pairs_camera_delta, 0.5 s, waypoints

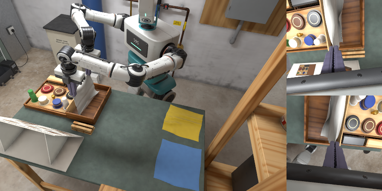R -328 -137 1087, -19 67 72, -96 -29 2, 3. L -370 -10 962, -18 62 76, 95 30 -1, 3. Base. Camera 898, 7 -68 -73

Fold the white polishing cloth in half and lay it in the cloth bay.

R: position x=+0 y=-29 z=-30 rotation rx=+0.6 ry=-1.6 rz=+1.5 grip=+1 | L: position x=+0 y=-29 z=-31 rotation rx=+0.7 ry=-1.8 rz=+1.7 grip=+1 | base forward=+0 left=+0 turn_left=+0.0
